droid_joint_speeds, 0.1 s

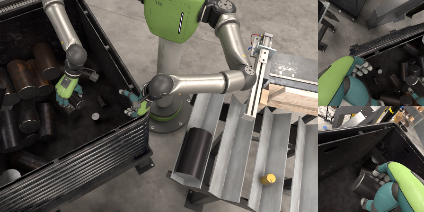R joints 109 44 -108 97 70 -71 75, 624 -219 550, -4 2 -100, 96 -27 -4, 43, tips 16 19 124, 20 77 125, 4 77 125, -12 77 121, -28 88 110. L joints 95 31 -79 85 102 -78 124, 585 6 641, -14 -86 -48, -38 -41 83, 76, tips 15 -1 125, 21 -92 126, 4 -92 125, -12 -93 121, -28 -94 107. Camera 936 250 1492, -41 -12 -90, -38 92 5

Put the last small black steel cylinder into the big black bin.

[-0.29, 0.25, -0.14, 0.18, -0.28, 0.16, 0.19, 0.71, 0.000, 0.000, 0.000, 0.000, 0.000, 0.000, 0.000, 0.000, 0.000, 0.000, 0.000, 0.000, 0.000, 0.000, 0.000, 0.26, 0.01, -0.14, -0.07, -0.14, -0.45, -0.35, 0.21, 0.000, 0.000, 0.000, 0.000, 0.000, 0.000, 0.000, 0.000, 0.000, 0.000, 0.000, 0.000, 0.000, 0.000, 0.000]
